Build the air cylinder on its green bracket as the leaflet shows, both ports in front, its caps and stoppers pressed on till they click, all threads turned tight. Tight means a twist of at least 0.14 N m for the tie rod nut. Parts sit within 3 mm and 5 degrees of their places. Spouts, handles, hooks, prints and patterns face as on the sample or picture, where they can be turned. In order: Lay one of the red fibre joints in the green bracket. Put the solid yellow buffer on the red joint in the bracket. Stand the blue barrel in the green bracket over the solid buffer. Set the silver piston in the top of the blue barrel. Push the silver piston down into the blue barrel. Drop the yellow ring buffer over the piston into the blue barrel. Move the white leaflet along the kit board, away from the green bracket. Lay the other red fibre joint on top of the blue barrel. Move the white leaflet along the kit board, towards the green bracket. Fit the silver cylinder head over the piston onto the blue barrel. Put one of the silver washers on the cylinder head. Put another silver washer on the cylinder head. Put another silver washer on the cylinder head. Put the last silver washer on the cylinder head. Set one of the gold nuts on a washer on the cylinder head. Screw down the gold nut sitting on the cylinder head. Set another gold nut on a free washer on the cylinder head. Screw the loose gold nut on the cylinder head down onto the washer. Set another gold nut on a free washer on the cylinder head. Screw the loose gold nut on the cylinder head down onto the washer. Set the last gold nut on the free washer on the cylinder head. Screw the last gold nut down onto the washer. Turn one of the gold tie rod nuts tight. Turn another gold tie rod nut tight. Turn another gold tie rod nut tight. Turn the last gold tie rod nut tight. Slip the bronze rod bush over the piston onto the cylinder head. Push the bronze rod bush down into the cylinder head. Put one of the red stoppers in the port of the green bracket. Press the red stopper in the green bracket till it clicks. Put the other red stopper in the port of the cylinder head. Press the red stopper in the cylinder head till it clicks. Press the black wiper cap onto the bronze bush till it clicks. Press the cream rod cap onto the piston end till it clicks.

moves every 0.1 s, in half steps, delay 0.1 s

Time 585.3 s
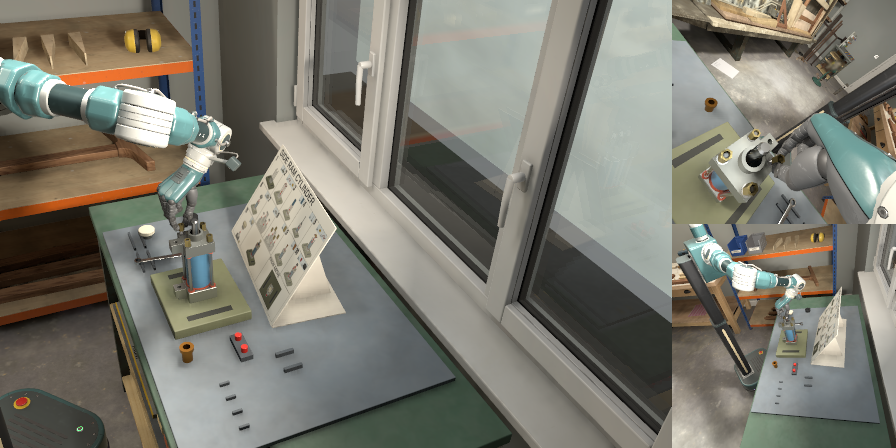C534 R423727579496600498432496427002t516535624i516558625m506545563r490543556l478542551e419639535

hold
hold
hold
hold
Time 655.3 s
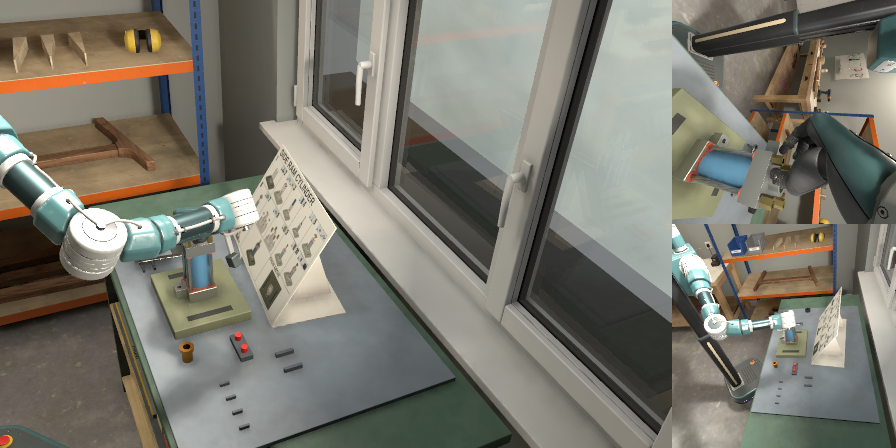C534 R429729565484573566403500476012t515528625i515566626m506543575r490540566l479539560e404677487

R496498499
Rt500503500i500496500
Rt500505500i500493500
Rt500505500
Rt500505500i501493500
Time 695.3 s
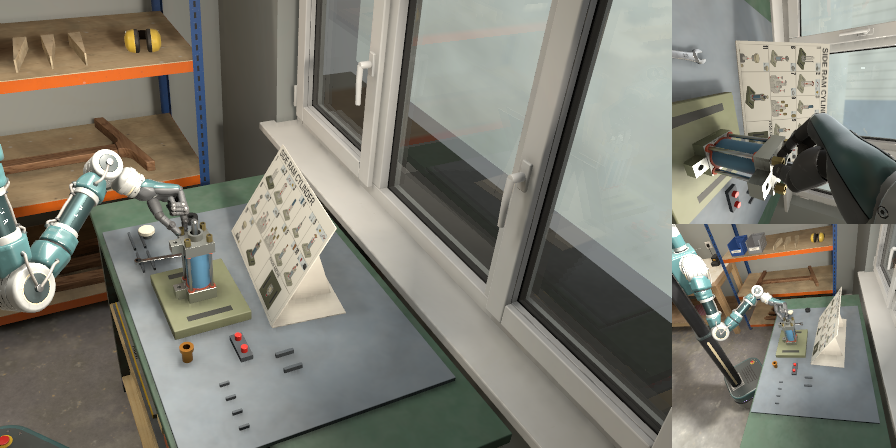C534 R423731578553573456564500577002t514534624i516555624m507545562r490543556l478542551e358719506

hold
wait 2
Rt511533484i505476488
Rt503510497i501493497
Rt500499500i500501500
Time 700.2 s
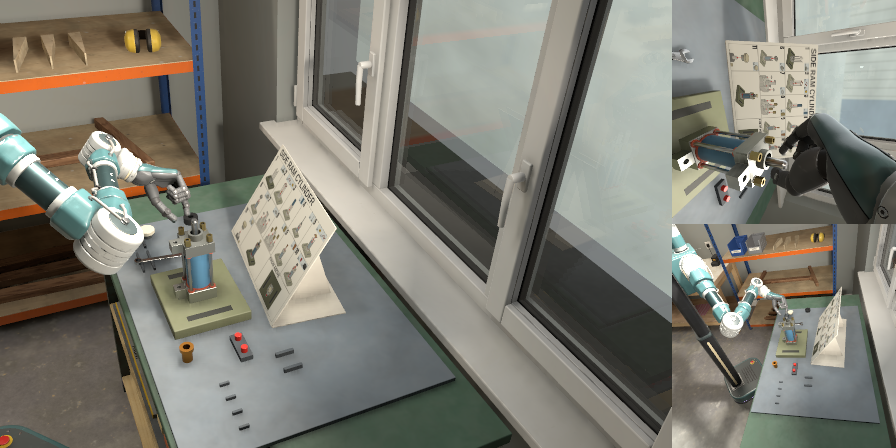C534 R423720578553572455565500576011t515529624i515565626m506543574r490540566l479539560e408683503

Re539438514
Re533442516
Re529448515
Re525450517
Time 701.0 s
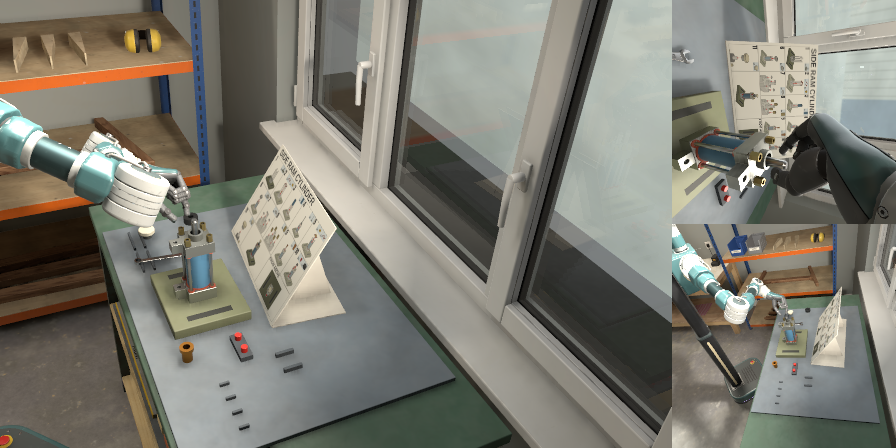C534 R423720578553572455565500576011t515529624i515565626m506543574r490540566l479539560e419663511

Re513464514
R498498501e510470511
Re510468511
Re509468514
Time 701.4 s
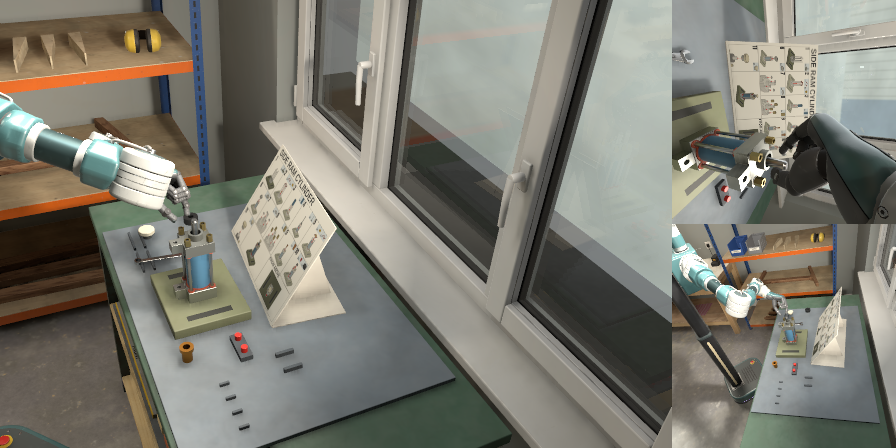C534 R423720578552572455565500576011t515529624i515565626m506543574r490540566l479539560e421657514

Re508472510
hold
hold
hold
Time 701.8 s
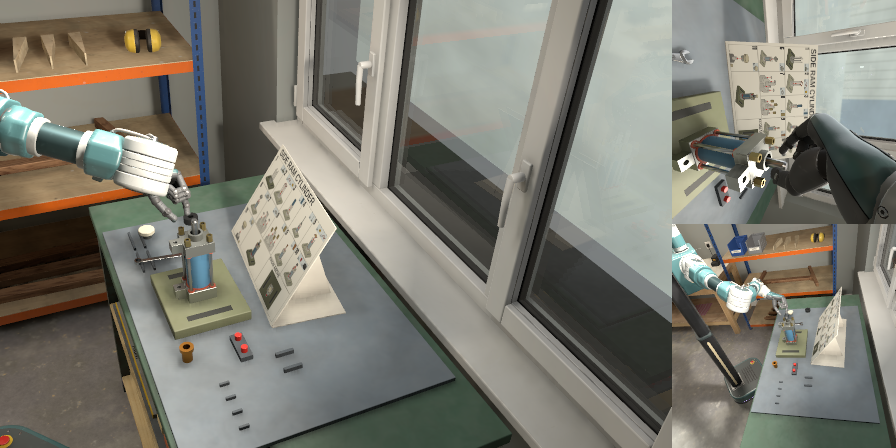C534 R423720578552572455566500575011t515529624i515565626m506543574r490540566l479539560e422654516

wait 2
Re504484505
Re506476511
Re507472513
R497498499e504476511
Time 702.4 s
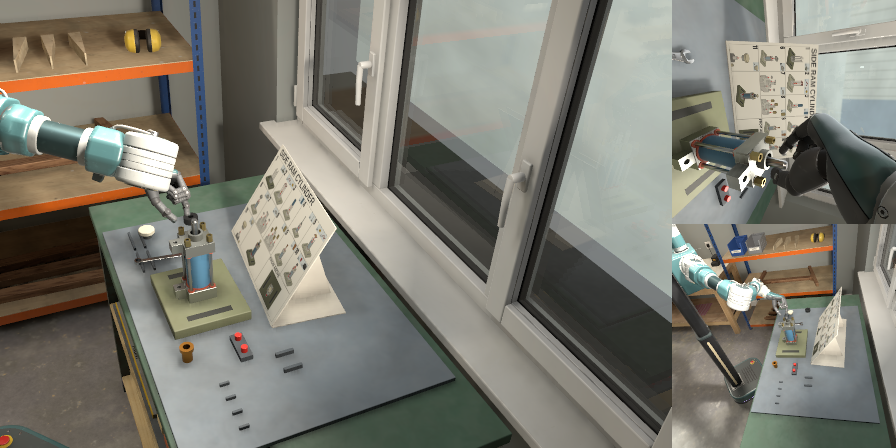C534 R423720578552572455566500575011t515529624i515565626m506543574r490540566l479539560e423650519

Re504474511
Re504474511
Re503476514
Re503476514
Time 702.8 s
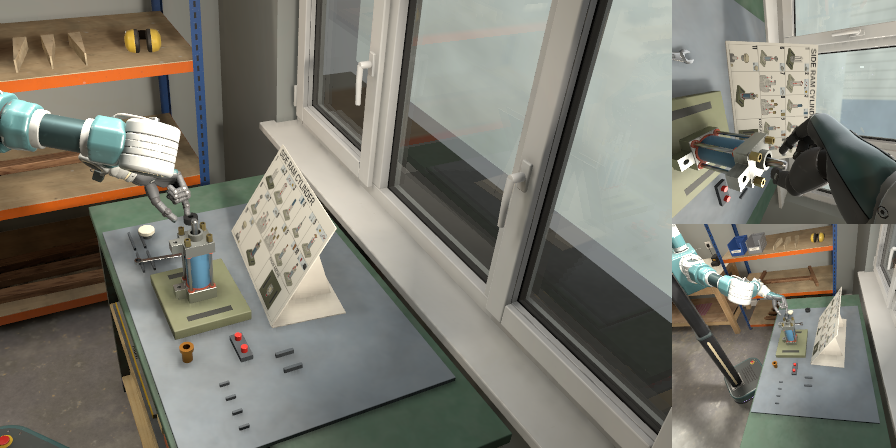C534 R423720578552572455566500575011t515529624i515565626m506543574r490540566l479539560e424645522

R497498499500498500500e502470516
Re500476513
hold
hold
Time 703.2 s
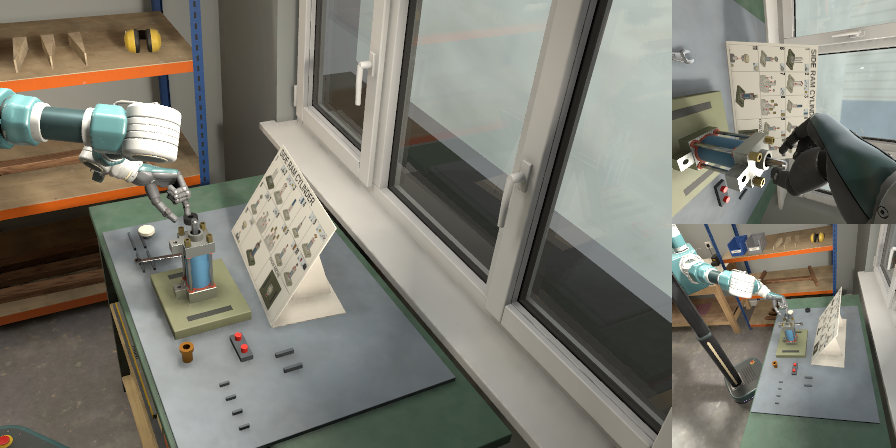C534 R423720578552572455565500576011t515529624i515565626m506543574r490540566l479539560e424641525

R497486499500506500500t500499500
R498474501502514499500
R498460501504522501500
R501450502505528502500
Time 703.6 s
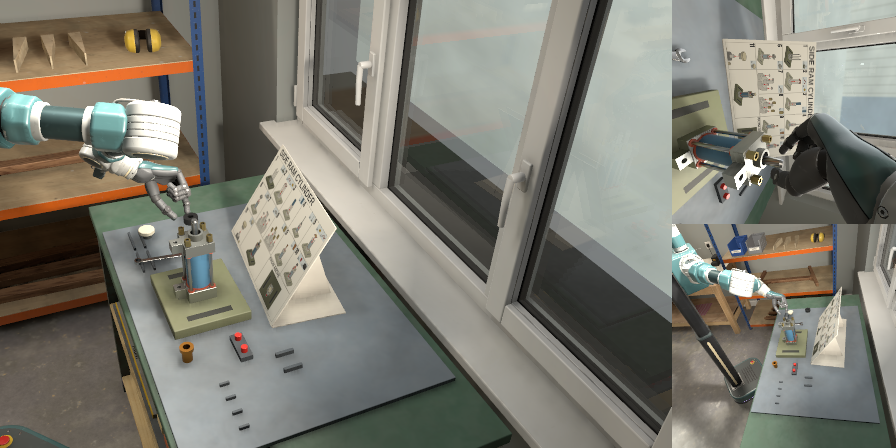C534 R423717578549573453570499572012t515528624i515565626m506543574r490540566l479539560e424640525

R504444501505532502500
R508446504507534502500
R515458507507536502500
R526472514507536502500
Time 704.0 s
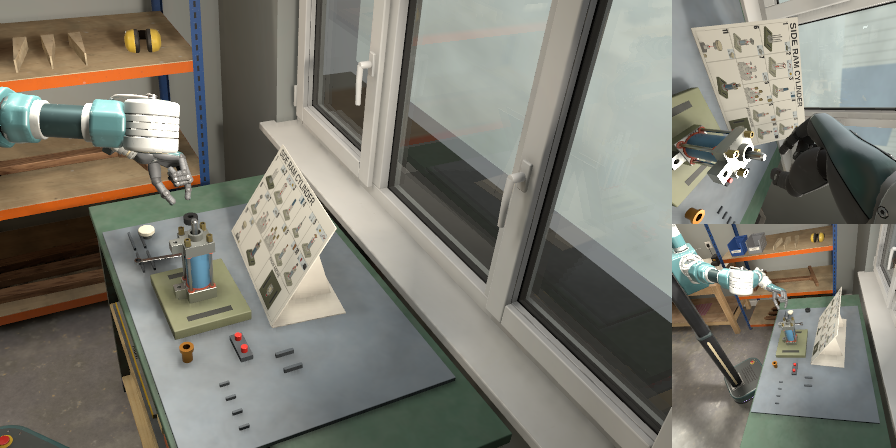C534 R424706578536576446585498553012t515528624i515565626m506543574r490540566l479539560e424637526

R538490518505536502500
R545506520505536502500
R540522518507536502500
R532534512507536502500
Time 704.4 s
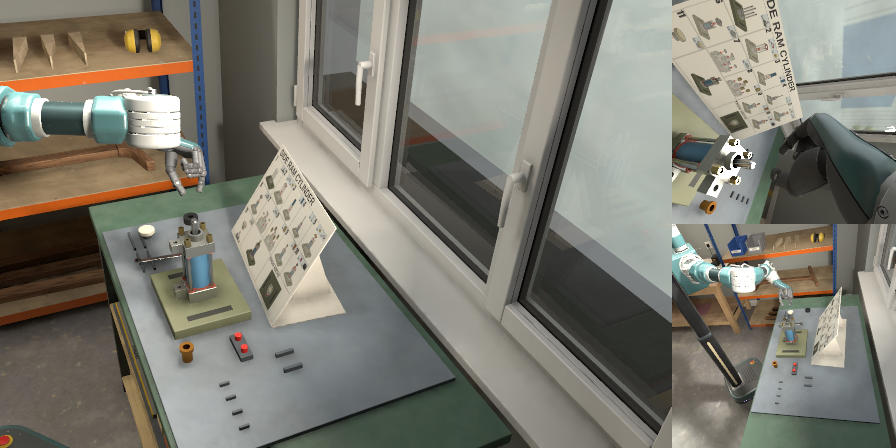C534 R432705582519579442596498529012t515528624i515565626m506543574r490540566l479539560e424638531

R519544506507534502500
R510552503507534502500
R502552499506532500500
R499548498504528501500
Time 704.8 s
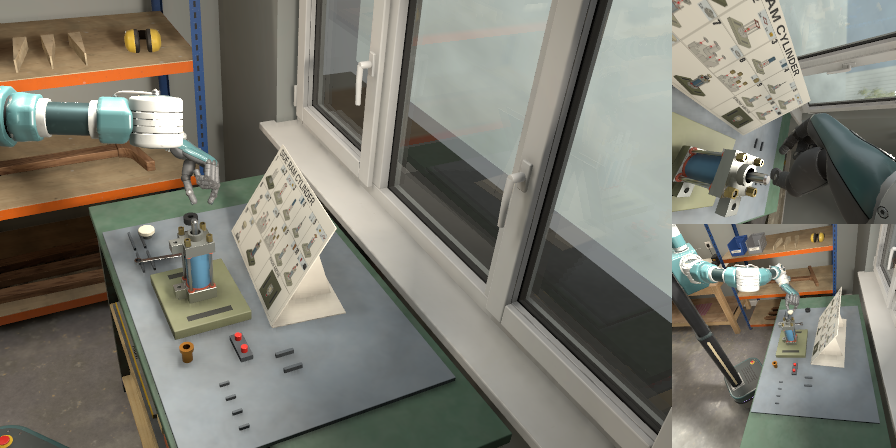C534 R435715583503582443600499504012t515528624i515565626m506543574r490540566l479539560e424642537

R497536499504520501500
R497524499504514501500e498508511
R497510499503508501500e499500504
R497502499e499498504
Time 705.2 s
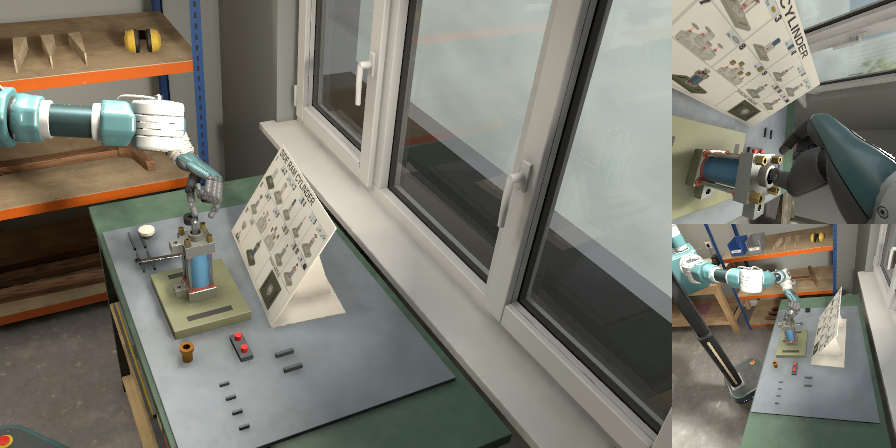C534 R435723583495584445599500490012t515528624i515565626m506543574r490540566l479539560e423644539

hold
hold
R495508498500498500500
R495518498502496499500
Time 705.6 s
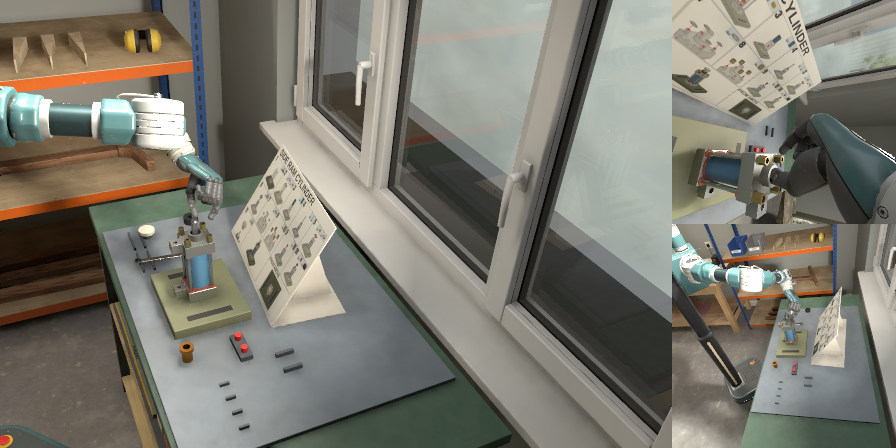C534 R435723583494584445599500489012t515528624i515565626m506543574r490540566l479539560e423644539

R495524498
R495522498
R497520499
R497518499
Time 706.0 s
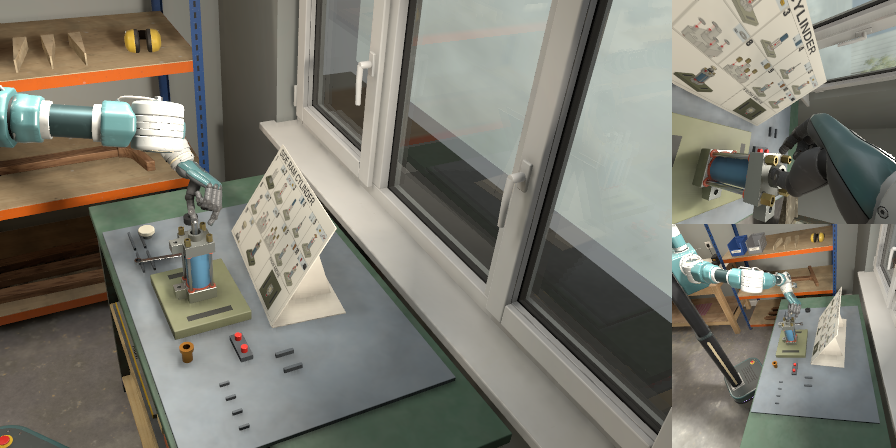C534 R435728583495584446600500491012t515528624i515565626m506543574r490540566l479539560e423646540

hold
R496502499
hold
hold
Rt500505500i500494500
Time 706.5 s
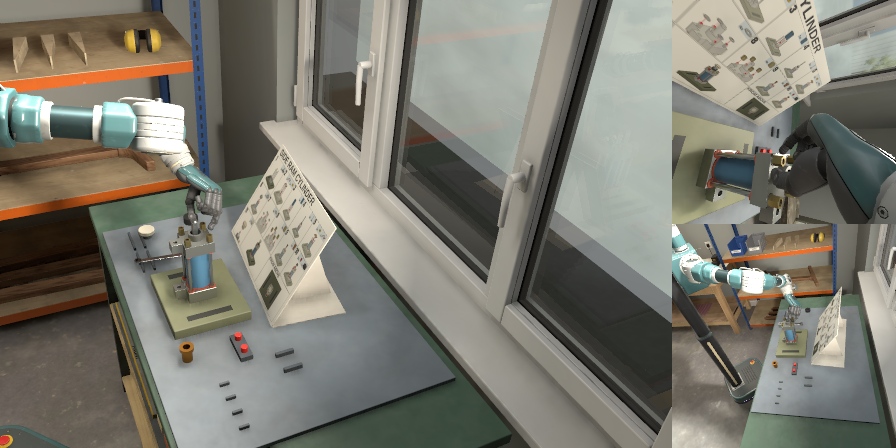C534 R435730583495584446600500491012t515528624i515565626m506543574r490540566l479539560e423647541

hold
Ri500493500
Rt500504500i501493500
Rt500504500i501493500
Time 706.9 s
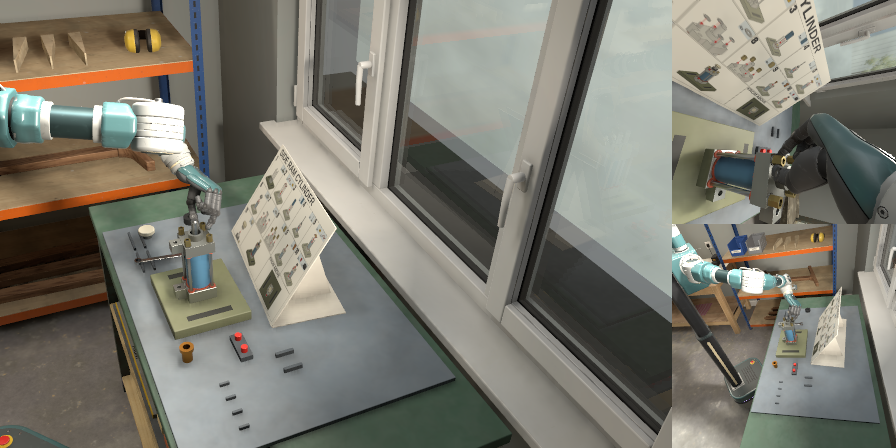C534 R435730583495584446600500491004t515533624i516559626m506543574r490540566l479539560e423647541

Rt501500500i500496499
Rt502515495i504481492m500500499r500500498l500500499
Rt504531486i507467482m500500497r500500497l500500497
Rt506542476i509458470l501500497
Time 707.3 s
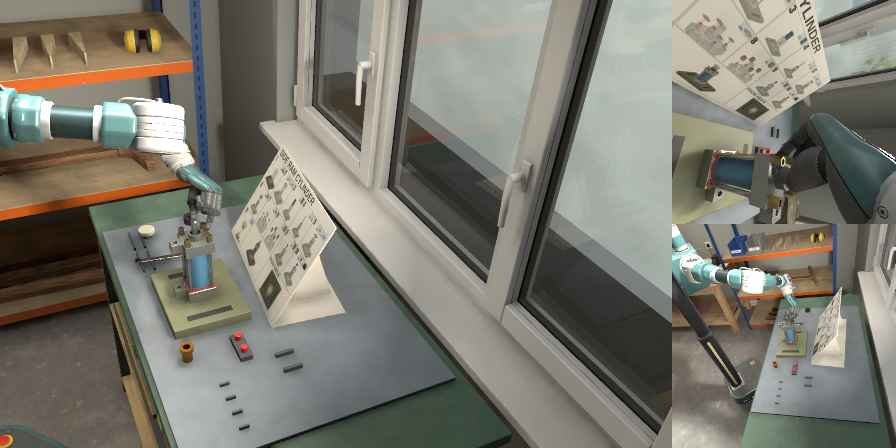C534 R435730583495584446600500491001t515534624i518556626m506544573r490540565l479539558e423647541

Ri507459472m500500497r500500497
Rt506542476i509458472m500500497r500500497l501501498
Rt506540477m500500497l500500498
Rt506539478m500500497r500500497l500500498
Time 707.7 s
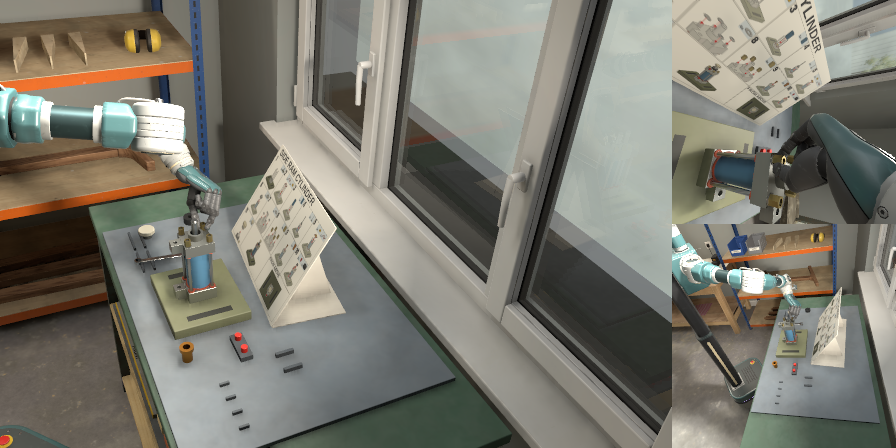C534 R435730583495584446600500491000t515536623i516557626m506544569r490540561l479540555e423647541

Ri510456471m500500497l500500498
Rm500500497r500501497l500501498
hold
Rm500500497r500501498l500501498
R498496501
hold
Rm500501499r499501499l500501499
hold
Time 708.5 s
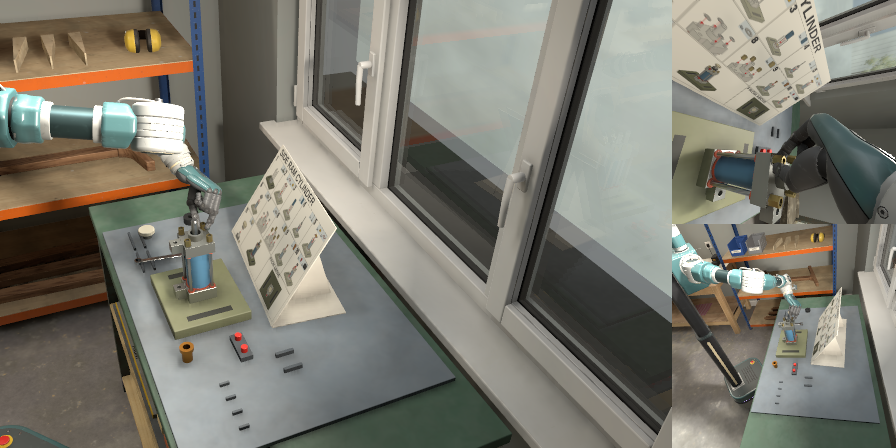C534 R435730583495584446600500491000t515536624i516557626m506545563r490542556l478542551e423647541

hold
R500496500500514500500r500502499
R502496499500530500500
R502496499500538500500
R503496497500538500500
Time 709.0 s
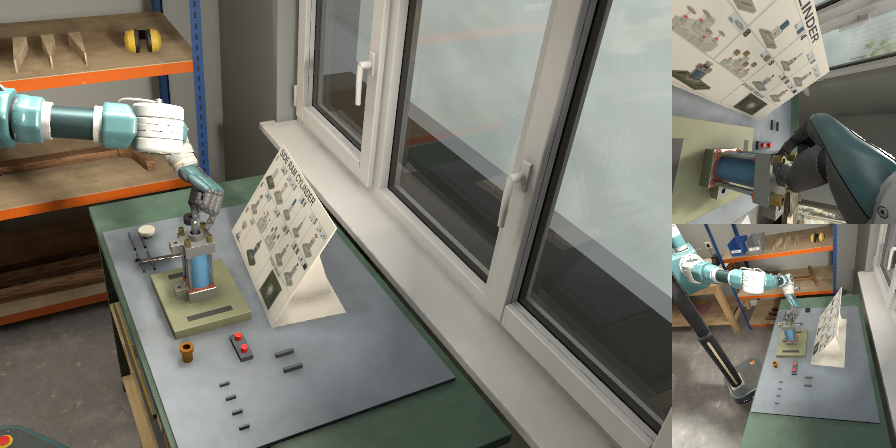C534 R435730583486584447597500474000t515536624i516556626m506545563r490543556l478542551e422648543

R503496497500538500500
R503496497500538500500e496504518
R503496497500538500500
R503496497499538498500
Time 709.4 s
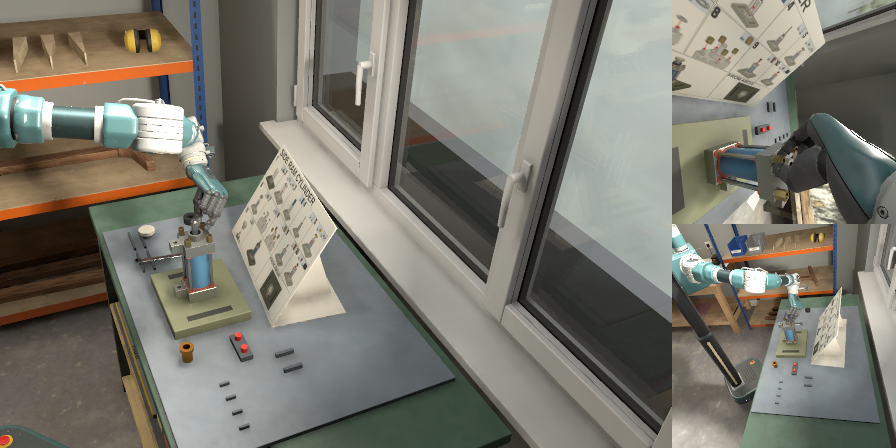C534 R435730583472584453586500450000t515536624i516556626m506545563r490543556l478542551e421649546

R502496495499538498500
R502496495500538500500
R502496495500538500500
R502496495500538500500
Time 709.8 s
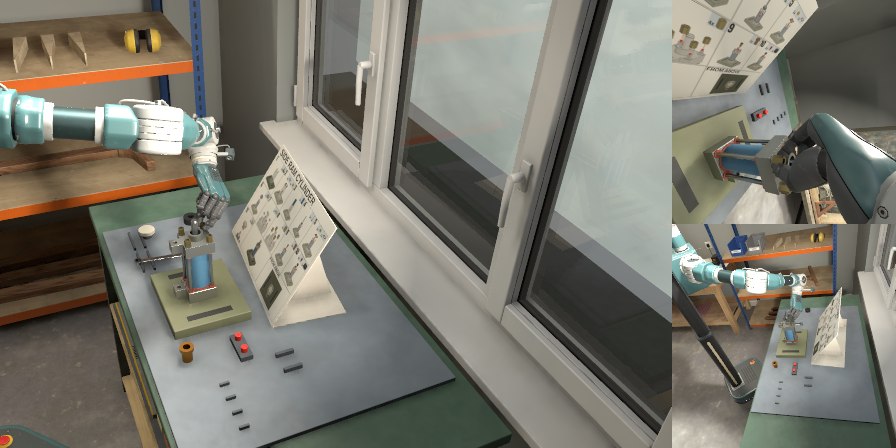C534 R435730583461584462570500428000t515536624i516556626m506545563r490543556l478542551e421651547

R502496493500538500500e498498511
R502496493500536500500
R501496496499524498500e498494511
R501496496
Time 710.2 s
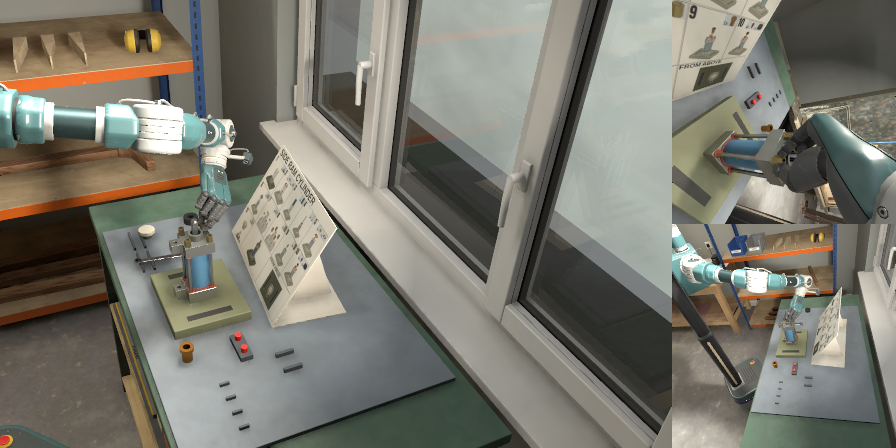C534 R435730583453584472552500414000t515536624i516556626m506545563r490543556l478542551e420651549

R501496496500502500500
hold
Rt505531485i507465481
Rt501511497i502487496
Rt500499500i500501500
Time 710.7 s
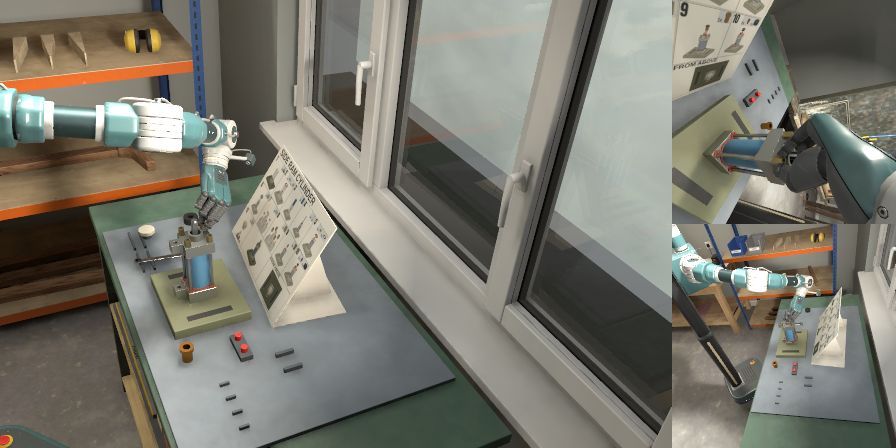C534 R435730583453584472551500414001t515534624i516556626m506545563r490543556l478542551e420651549

Ri500502500
R497496499500498500500t501500499i500503500
Rt500500499
R497498497500496500500t500497499i499506499m500500502r500499501l500499501
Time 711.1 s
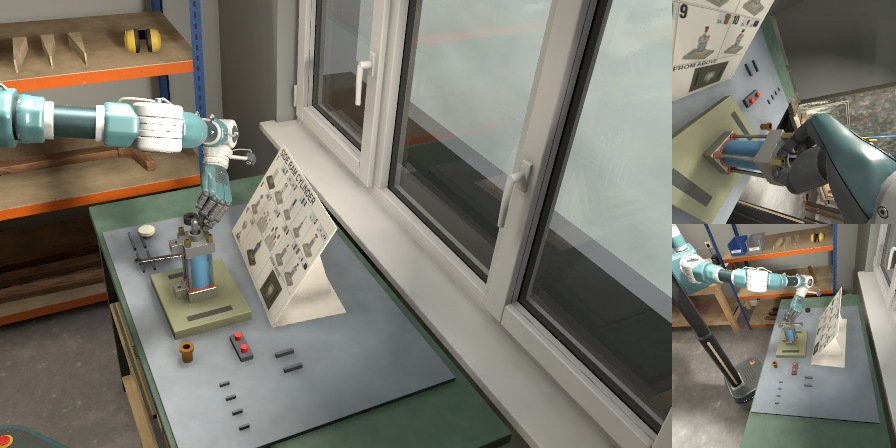C534 R435730583453584472551500414006t515531624i516559626m506545563r490543556l478542551e420650549

R497498497500494500500t500495500i499507499m500501504r500499502
R496498499500488500500t500495500m500500505r500498506l501498505
R494498502500480500500t500498501i499502500m500499506r500499504l501499503
R494498502500470500500t501501500m500499504r500499506l501499506
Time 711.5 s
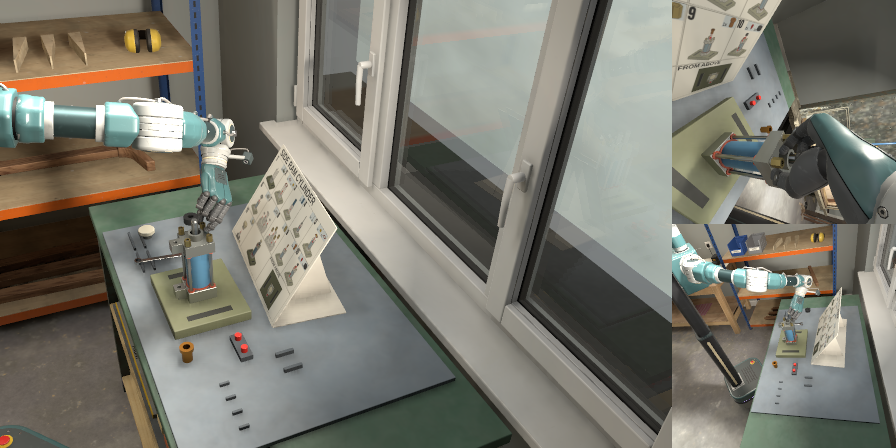C534 R435730583456584468559500419014t515526624i515565625m506545569r490541560l479540555e420650549

R494498502502464499500r500499505
R494500502502462499500t500502500m500500502l500499504
R492500503500460500500m500500502
R492498503499460498500m500500502r500500501
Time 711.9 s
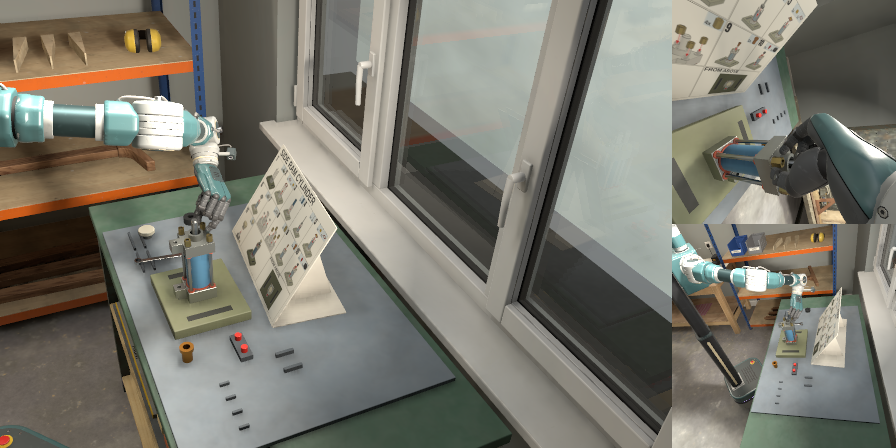C534 R435730583466584457578500438011t515528624i515565625m507544572r490540565l478539559e421649547

R492498503500462500500m500500502
R494498502500462500500e502490495
R494498500500462500500m500500502
R494498500500460500500
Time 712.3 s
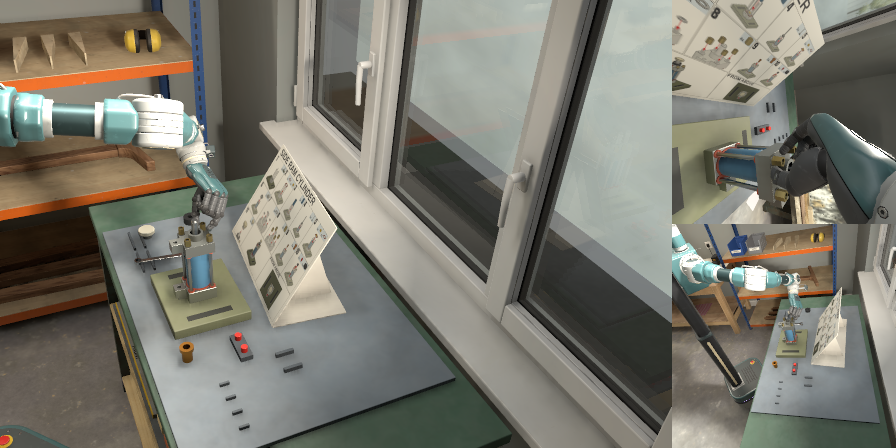C534 R435730583480584449593500462011t515529624i515565625m507544574r490540566l478539560e422646546

R492498501500460500500
R492498501500462500500
R494498500502466499500
R494498500502468499500
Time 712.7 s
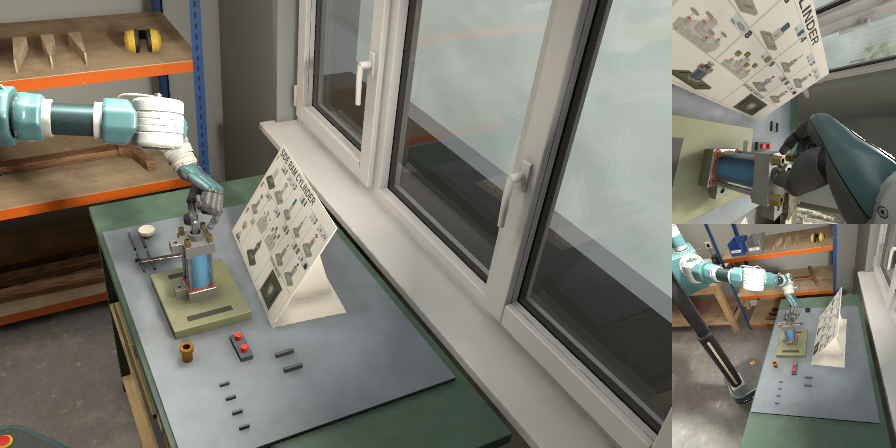C534 R435730584494584446599500489011t515529624i515565625m507544574r490540566l478539560e422645542

R494498500500474500500e503490490
R496498499500484500500
R496498499500492500500
R497500499
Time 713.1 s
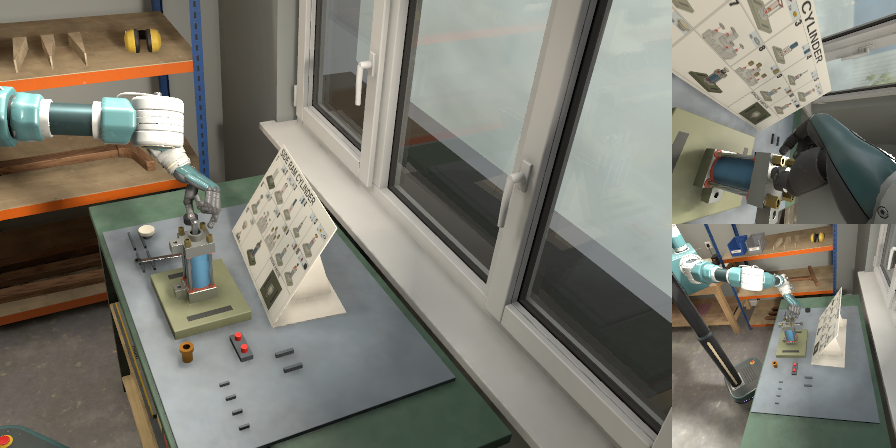C534 R435729584501584446600500502011t515529624i515565625m507544574r490540566l478539560e423644541

hold
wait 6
R497500497
R498502494
hold
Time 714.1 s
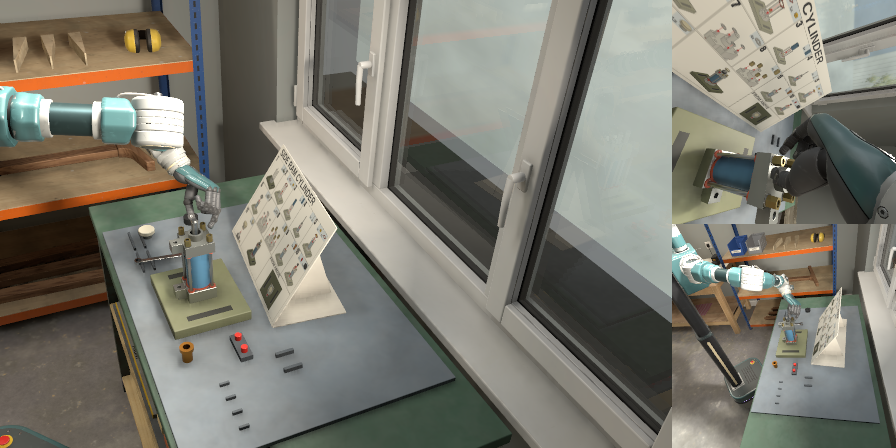C534 R435730583501584446600500503011t515529624i515565625m507544574r490540566l478539560e423644540

hold
hold
Rt500502500i500497500
Rt500504500i501495500
Rt500504500i501495500
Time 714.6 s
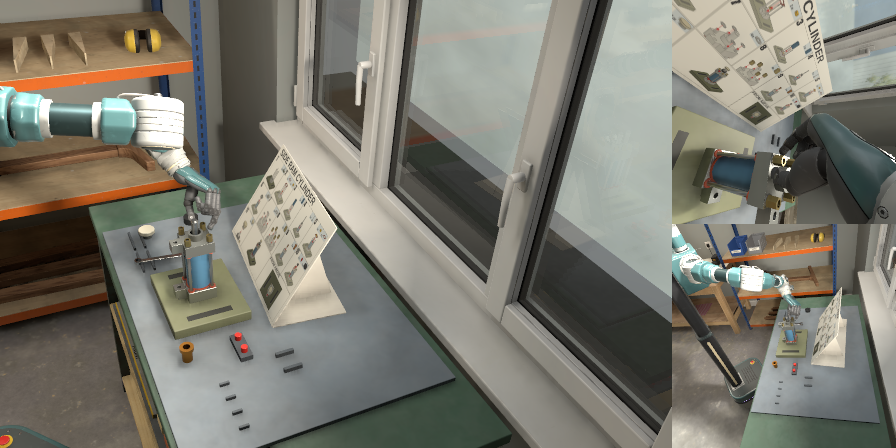C534 R435730583501584446600500503008t515530624i515562625m507544575r490540566l478539560e423644540

Rt500504500i501495500
Rt500504500i500495500
Rt500502500i500495500
Rt501508498i501492497m500500499
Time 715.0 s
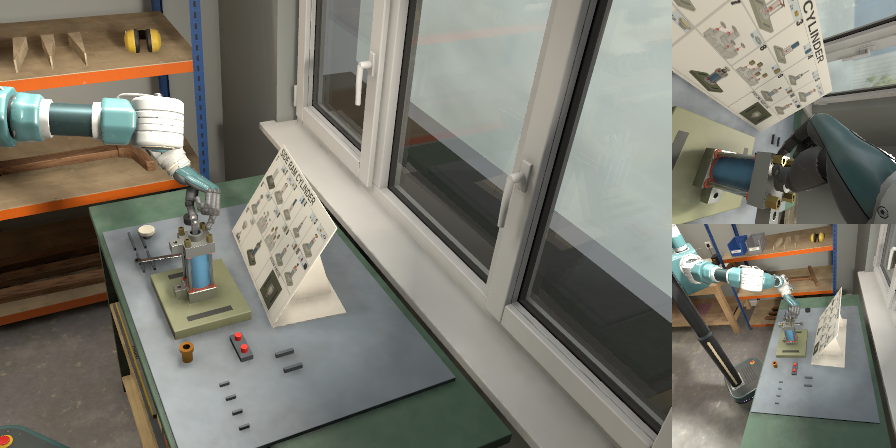C534 R435730583501584446600500503003t515533625i516558626m507544575r490540566l478539560e423644540

R497498499t503524490i505476488m500500497r500500498l501501498
Rt505538480i508464477r500500497
Rt506540477i509462475m500500497l501500497
Rt506541477i509462475m500500497r500500497l501500497
Rt505540477m500500497r500500497
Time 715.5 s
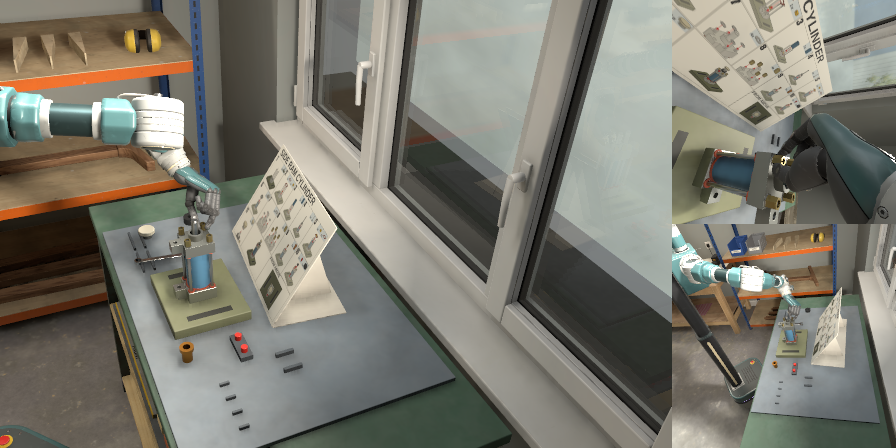C534 R435730583501584446600500503000t515535624i516556625m507544571r490540563l479539556e423644540

Rm500500497r500500497l500500498
Rm500500497r500500497l500500498
hold
Rm500500497r500501497l500501498
hold
R498498501500508500500m500500497l500501498
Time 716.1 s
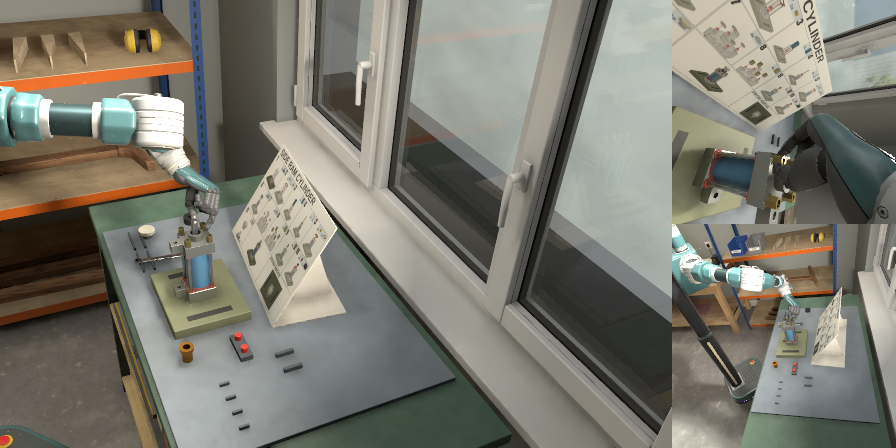C534 R435730583501584446600500503000t515536624i516556625m507544566r491541558l479540553e423644540

R500498500500522500500r499501499
R502498499500532500500
R502498499500536500500
R501498497500538500500m500501499r500502499l500501499
